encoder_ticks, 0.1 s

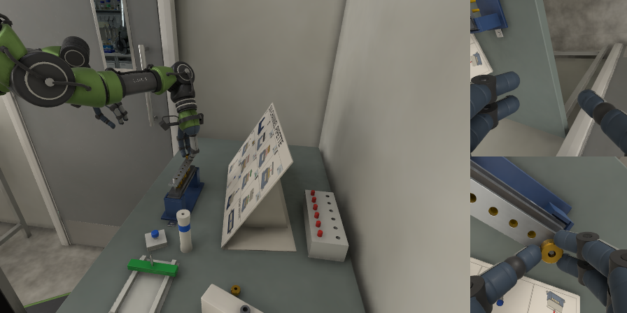R joints -28 31 57 -32 -98 -74, 588 2 135, -3 10 -99, -18 98 11, 11, tips 0 -14 145, 12 13 147, -12 14 147. L joints -7 -22 129 -18 -108 -40, 386 200 200, 50 -19 -85, -56 67 -48, 50, tips 0 34 146, 12 -33 147, -12 -33 147. Torso joints 826. Base. Camera 440 -744 533, 34 81 -47, 93 -37 2
1727,2403,2693,1681,928,1205,11,0,-14,145,12,13,147,-12,14,147,1970,1802,3521,1846,821,1591,50,0,34,146,12,-33,147,-12,-33,147,826,0,0,2048

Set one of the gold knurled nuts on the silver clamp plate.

1743,2448,2618,1784,799,1534,0,0,-11,144,12,8,145,-12,10,145,1971,1802,3521,1846,821,1591,50,0,35,146,12,-33,147,-12,-33,147,826,0,0,2048
